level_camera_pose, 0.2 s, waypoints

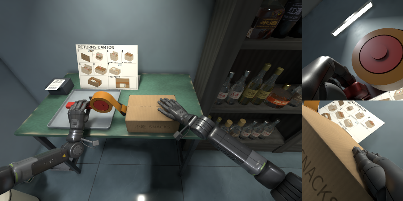R 90 557 441, -25 89 38, -48 -46 75, 30, tips 55 104 74, 27 144 97, 5 153 102, -17 145 98, -40 122 85. L -330 490 476, 5 10 99, -3 99 -10, 16, tips 15 -30 124, 20 -61 125, 4 -61 125, -13 -61 121, -26 -59 109. Base. Head 3 41. Camera 1364, 0 69 72, 100 0 0
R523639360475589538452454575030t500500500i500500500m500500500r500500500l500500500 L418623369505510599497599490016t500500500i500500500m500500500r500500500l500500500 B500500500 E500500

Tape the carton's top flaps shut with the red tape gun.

R523642360477591536450458576028t500500501i501500498m501495506r500498503 L418622369506510599497599490000t507458478i500516494m500511495r501506498l500505498 E504501
